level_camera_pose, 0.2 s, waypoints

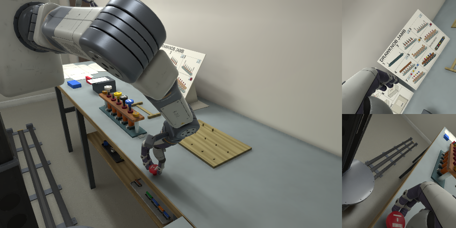R -56 477 631, 0 100 0, -72 0 69, 27, tips 15 25 124, 24 67 126, 6 67 125, -10 40 59, -21 40 54. L -433 76 1362, 0 100 0, -99 0 -13, 96, tips 15 12 123, 21 -106 124, 4 -106 125, -13 -107 122, -28 -104 102. Base. Camera 509, 0 42 91, 100 1 0
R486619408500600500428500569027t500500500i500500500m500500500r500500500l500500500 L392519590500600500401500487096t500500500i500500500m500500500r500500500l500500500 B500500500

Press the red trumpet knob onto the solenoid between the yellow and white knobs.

R485613410500600500427500568012t504535486i497482494m499484493r500501498l500500499
